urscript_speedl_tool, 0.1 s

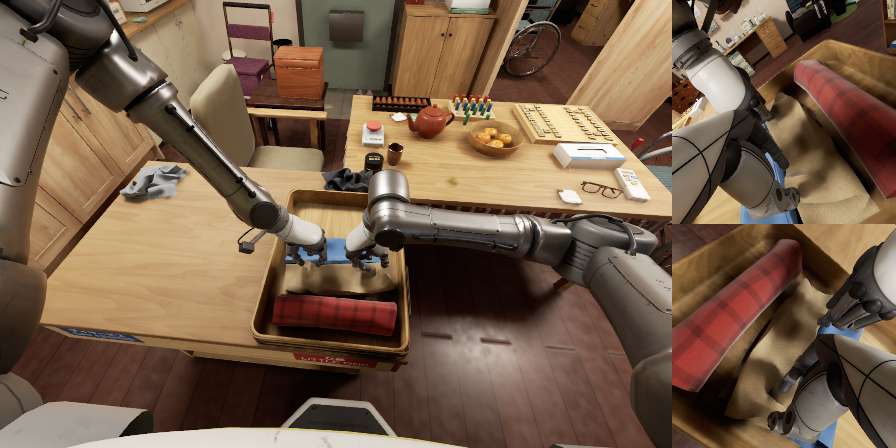R 98 595 350, 47 88 -3, -88 47 6, 14, tips 15 29 135, 17 72 135, 7 47 80, -11 43 71. L -67 596 360, 0 100 0, -100 0 4, 14, tips 15 -29 134, 17 -72 135, 7 -47 80, -11 -43 71. Base. Camera 637, 0 78 63, 100 0 0

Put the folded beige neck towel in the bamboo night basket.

speedl(in_tool([0.002, -0.015, -0.052, -0.23, 0.02, -0.01]), a=5) # right
rq_move(221) # right
set_thumb([0.000, 0.000, 0.000]) # right
set_index([0.000, 0.000, 0.000]) # right
set_middle([0.000, 0.000, 0.000]) # right
set_ring([0.000, 0.000, 0.000]) # right
speedl(in_tool([0.006, 0.012, -0.051, -0.17, 0.01, 0.00]), a=5) # left
rq_move(221) # left
set_thumb([0.000, 0.000, 0.000]) # left
set_index([0.000, 0.000, 0.000]) # left
set_middle([0.000, 0.000, 0.000]) # left
set_ring([0.000, 0.000, 0.000]) # left
set_base([0.000, 0.000, 0.00])
